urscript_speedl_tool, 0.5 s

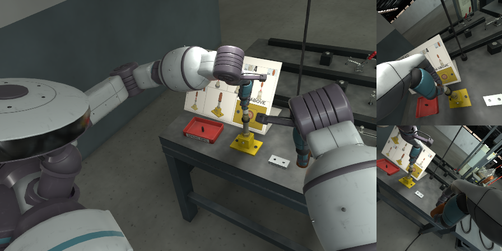R 213 549 496, 0 100 0, 46 0 89, 19, tips 22 38 153, 30 81 155, 6 75 155. L 116 632 840, -1 100 0, -35 0 -94, 0, tips 21 -46 153, 24 -70 155, 9 -54 89. Camera 849, -9 64 76, 99 14 0

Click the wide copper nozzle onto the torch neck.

speedl(in_tool([0.000, 0.000, 0.000, 0.00, 0.00, 0.00]), a=5) # right
rq_move(246) # right
set_thumb([0.000, 0.000, 0.000]) # right
set_index([0.000, 0.000, 0.000]) # right
set_middle([0.000, 0.000, 0.000]) # right
speedl(in_tool([0.000, -0.003, 0.000, 0.01, 0.00, 1.72]), a=5) # left
rq_move(254) # left
set_thumb([0.000, 0.000, 0.000]) # left
set_index([0.000, 0.000, 0.000]) # left
set_middle([0.000, 0.000, -0.012]) # left
